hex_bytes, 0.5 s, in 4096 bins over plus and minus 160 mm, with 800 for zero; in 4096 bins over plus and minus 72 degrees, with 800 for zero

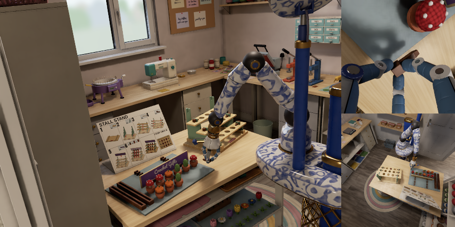R 121 801 1489, -17 97 19, 37 -11 92, 15, tips 0 -17 146, 13 8 145, -13 8 146. Base. Camera 1661, -3 33 94, 99 10 0

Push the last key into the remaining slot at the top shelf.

5D0E4C7118307797C3FFF8008247EF7DE7EA7ED8267E07E3800800800
